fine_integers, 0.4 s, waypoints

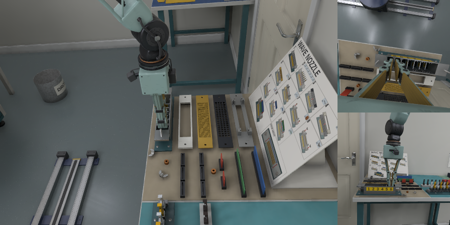R 756 375 77, 0 -1 -100, -1 100 -1, 8. Camera 868 -335 766, -9 73 -67, 100 4 -9
75620,37549,7658,-87,31388,-108,798

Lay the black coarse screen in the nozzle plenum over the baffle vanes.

79645,38855,9723,-4180,31126,-153,4797
